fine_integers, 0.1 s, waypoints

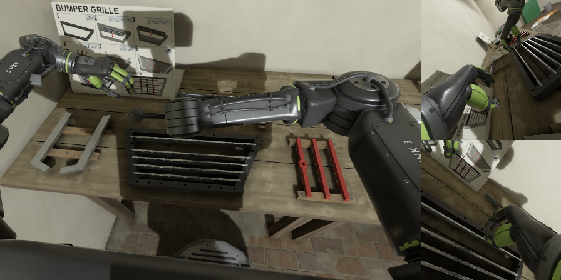R 443 105 91, 8 2 -100, 100 4 8, 13, tips 15 33 124, 24 60 126, 6 62 126, -10 40 66, -21 39 60. L 547 340 117, 6 -42 -91, -15 89 -42, 39, tips 15 -20 124, 24 -74 125, 7 -74 125, -10 -40 66, -22 -39 59. Base. Head 6 55. Camera 95 11 543, 57 6 -82, 11 -99 0
44317,10504,9092,21402,22320,1108,1338,1503,3256,12446,2391,6031,12557,644,6159,12584,-967,4018,6616,-2142,3904,5964,54673,33962,11706,-2519,30282,-6705,3894,1507,-1989,12440,2387,-7390,12532,658,-7376,12523,-1006,-4004,6632,-2160,-3870,5932,0,0,0,1056,9612

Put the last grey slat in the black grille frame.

47820,8396,9525,21433,22327,1050,1140,1502,3422,12396,2344,5897,12509,655,6124,12569,-970,4040,6562,-2137,3891,5953,54710,33935,11770,-2467,30173,-6794,3812,1517,-1986,12444,2383,-7371,12496,581,-7239,12487,-1024,-3995,6632,-2133,-3871,5917,-19,25,-1,1127,9600
